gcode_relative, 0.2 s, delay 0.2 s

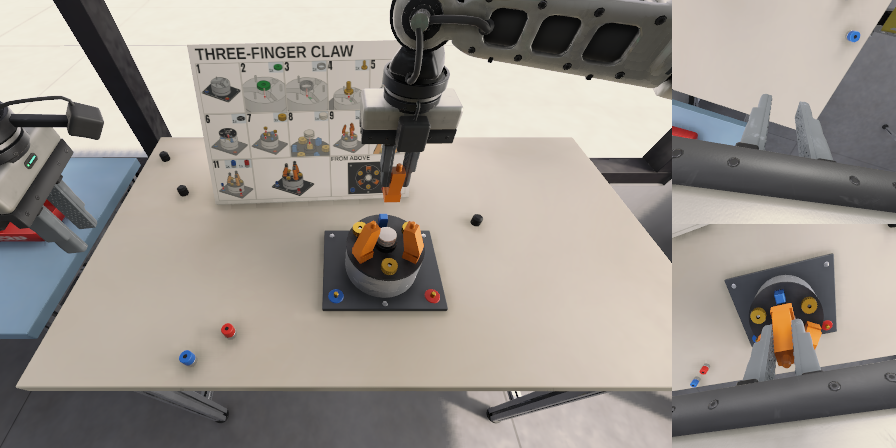R 444 -87 191, -1 0 -100, 1 -100 0, 17. L 339 313 199, 0 1 -100, -99 -15 0, 26. Base. Head 0 52. Camera 116 0 495, 62 0 -78, 0 -100 0

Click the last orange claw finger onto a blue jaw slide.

T1 G91 G1 X0.2 Y0.3 Z-1.1 A0.0 B0.0 C0.0 S0.3
